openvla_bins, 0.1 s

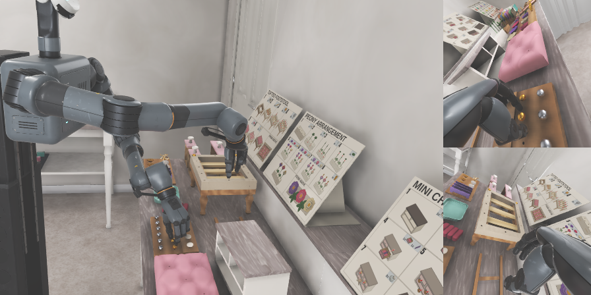R 34 79 1371, -8 95 31, 30 -28 91, 42, tips 17 17 124, 26 76 124, 6 76 125, -13 40 66. L -157 303 1347, -1 93 38, -66 -29 69, 12, tips 17 -26 124, 25 -66 125, 6 -44 75, -13 -40 67. Base. Camera 759, 8 -95 -32

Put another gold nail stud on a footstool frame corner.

128 128 128 128 128 128 112 128 128 128 128 128 128 128 128 128 128 128 128 128 128 128 128 128 128 14 128 128 128 128 128 128 128 128 128 128 128 128 128 128 128
